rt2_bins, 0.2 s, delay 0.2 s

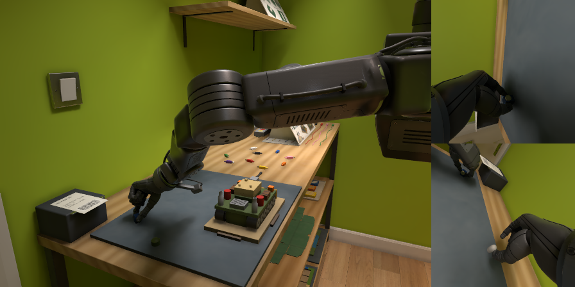R 691 -31 52, 6 6 -100, 70 71 9, 17, tips 12 19 105, 13 60 106, 5 36 62, -9 34 56, -18 33 50. L 648 232 26, 24 53 -81, -91 41 0, 6, tips 13 -26 104, 15 -51 106, 6 -38 53, -8 -34 47, -18 -35 43. Base. Camera 142 760 411, 44 -85 -27, -89 -46 -2

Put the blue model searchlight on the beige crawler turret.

0 128 128 128 128 128 128 201 128 128 128 128 128 128 128 128 128 128 128 128 128 128 128 128 128 136 106 139 127 205 128 130 128 128 126 128 128 128 132 128 128 131 128 128 130 128 128 128
